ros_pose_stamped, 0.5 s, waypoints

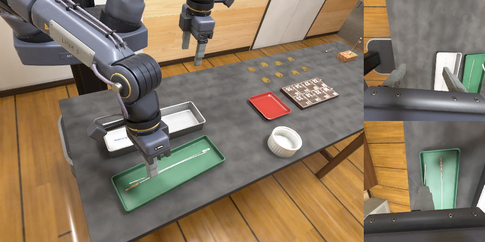R 718 12 93, 30 4 -95, -95 -10 -30, 0. L 451 242 191, 0 0 -100, 100 -8 0, 80. Camera 952 -94 551, -55 38 -74, 45 88 12
right_pose: {position: {x: 0.7185, y: 0.0118, z: 0.0930}, orientation: {x: -0.733, y: 0.663, z: -0.101, w: 0.115}}
right_gripper: {position: 0.0000}
left_pose: {position: {x: 0.4506, y: 0.2421, z: 0.1910}, orientation: {x: 0.734, y: 0.679, z: -0.001, w: 0.001}}
left_gripper: {position: 0.0798}

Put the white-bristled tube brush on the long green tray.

right_pose: {position: {x: 0.7230, y: 0.0141, z: 0.0566}, orientation: {x: -0.699, y: 0.698, z: -0.111, w: 0.113}}
right_gripper: {position: 0.0004}
left_pose: {position: {x: 0.4507, y: 0.2421, z: 0.1909}, orientation: {x: 0.734, y: 0.679, z: -0.001, w: 0.001}}
